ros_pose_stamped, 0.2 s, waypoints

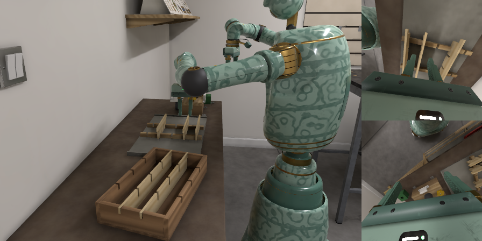R 376 -167 248, 0 0 -100, 0 100 0, 110. L 450 221 121, 0 0 -100, 95 31 0, 30. Base. Camera -68 1288 497, 43 -84 -33, -89 -45 0
right_pose: {position: {x: 0.3762, y: -0.1669, z: 0.2482}, orientation: {x: 0.001, y: -1.000, z: 0.001, w: 0.001}}
right_gripper: {position: 0.1100}
left_pose: {position: {x: 0.4502, y: 0.2211, z: 0.1207}, orientation: {x: -0.588, y: -0.809, z: 0.000, w: 0.003}}
left_gripper: {position: 0.0305}
base: {forward: 0.0000, left: 0.0000, turn_left: 0.000}

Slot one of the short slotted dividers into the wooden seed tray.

right_pose: {position: {x: 0.3761, y: -0.1667, z: 0.2482}, orientation: {x: 0.001, y: -1.000, z: 0.000, w: 0.001}}
left_pose: {position: {x: 0.4603, y: 0.1900, z: 0.1118}, orientation: {x: -0.582, y: -0.813, z: 0.004, w: 0.000}}
base: {forward: 0.0000, left: -0.0001, turn_left: 0.000}
